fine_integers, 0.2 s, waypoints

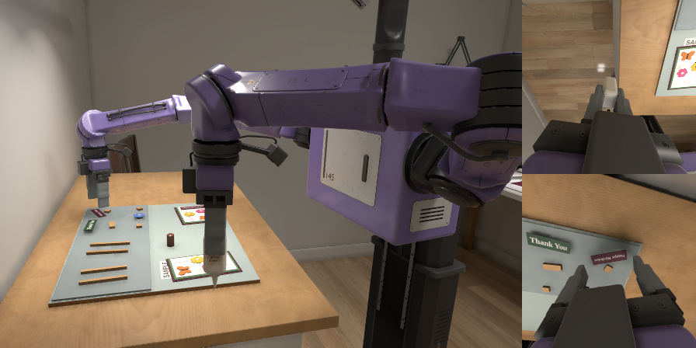R 624 -493 898, 0 0 -100, 25 -97 0, 82. L 490 171 1023, 0 0 -100, -36 -93 0, 23. Base. Camera 664 687 1268, -41 -88 -25, -91 42 4
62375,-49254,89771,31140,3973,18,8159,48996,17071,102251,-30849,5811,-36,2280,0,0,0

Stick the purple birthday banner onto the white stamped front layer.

62613,-49271,87450,31136,3978,21,8159,49007,17075,102257,-30848,5812,-34,0,-2,0,-3
